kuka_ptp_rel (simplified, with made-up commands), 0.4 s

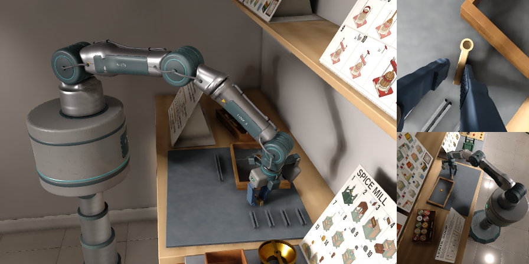R joints 30 81 51 14 64 33, 622 -278 26, -12 32 -94, 94 33 0, 24. Torso joints 410. Base. Camera 329 -1423 847, 7 90 -43, 99 -10 -4

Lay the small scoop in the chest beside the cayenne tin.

PTP_REL {A1 0.04, A2 0.02, A3 -0.09, A4 -0.02, A5 0.08, A6 -0.01}
GRIP(0.4)
